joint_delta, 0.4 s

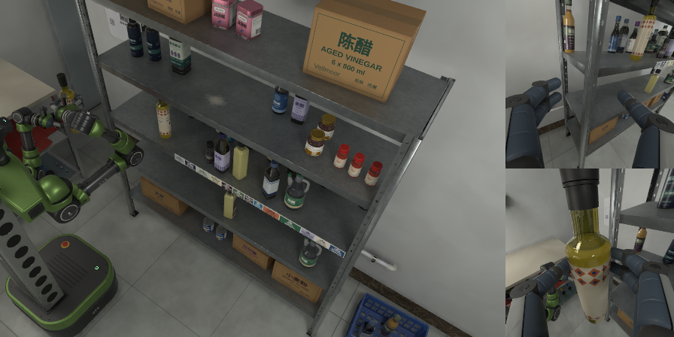R joints 6 90 126 99 -94 133, 377 -29 1305, 64 74 -20, 76 -65 0, 51, tips 0 -34 144, 12 35 146, -12 33 146. L joints 35 24 137 105 -99 75, 507 233 976, 84 -53 -9, -53 -85 0, 82, tips 0 50 145, 12 -49 147, -12 -49 147. Torso joints 272. Base. Camera -385 -1367 2442, 59 31 -74, 54 -84 8

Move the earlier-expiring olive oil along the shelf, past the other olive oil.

R525369539409438413485t500538486i500466489m500467488 L500499501500500500499t500500500i500500500m500499500 B500500500
